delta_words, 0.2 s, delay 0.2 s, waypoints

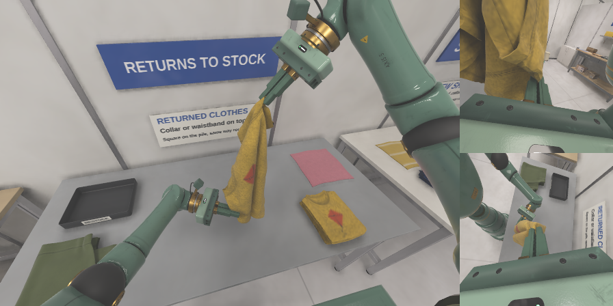R 83 167 369, -61 79 -8, -52 -32 79, 2. L 21 523 288, 97 9 -21, -21 0 -98, 2. Base. Head -12 42. Camera 820, 0 67 74, 100 0 0

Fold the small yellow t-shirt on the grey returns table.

R right 6 down 2 away 3 tipaway 0 close 2 L left 15 up 9 away 2 tipaway 0 close 2 B500500500
